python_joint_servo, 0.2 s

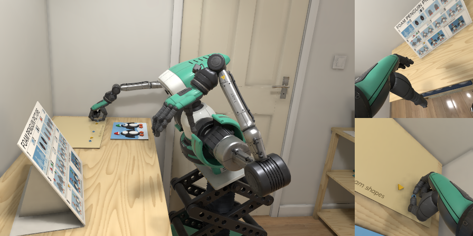R joints 68 111 -54 99 102 -45 3, 499 -581 4, -1 0 -100, 98 -18 -1, 1, tips 17 35 106, 18 57 107, 6 43 72, -9 40 64, -21 39 58. L joints 158 90 -65 125 110 -115 40, 339 330 273, 1 0 -100, -100 1 -1, 96, tips 15 12 123, 21 -106 124, 4 -106 125, -13 -107 122, -28 -104 102. Torso joints 66. Base. Camera 609 1104 561, -32 -90 -29, -95 31 7
right.servo_j([1.194, 1.933, -0.937, 1.723, 1.776, -0.782, 0.051])
right.gripper.move(0.001)
right.move_thumb(0.017, 0.035, 0.106)
right.move_index(0.018, 0.057, 0.107)
right.move_middle(0.006, 0.043, 0.072)
right.move_ring(-0.009, 0.040, 0.064)
right.move_little(-0.021, 0.039, 0.058)
left.servo_j([2.758, 1.564, -1.140, 2.185, 1.920, -2.013, 0.697])
left.gripper.move(0.096)
left.move_thumb(0.015, 0.012, 0.123)
left.move_index(0.021, -0.106, 0.124)
left.move_middle(0.004, -0.106, 0.125)
left.move_ring(-0.013, -0.107, 0.122)
left.move_little(-0.028, -0.104, 0.102)
torso.move(0.066)
base.move(0.000, 0.000, 0.000)

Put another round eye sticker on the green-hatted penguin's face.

right.servo_j([1.195, 1.933, -0.934, 1.722, 1.776, -0.787, 0.051])
right.gripper.move(0.000)
right.move_thumb(0.017, 0.037, 0.105)
right.move_index(0.018, 0.056, 0.107)
right.move_middle(0.006, 0.043, 0.069)
right.move_ring(-0.010, 0.040, 0.062)
right.move_little(-0.020, 0.039, 0.056)
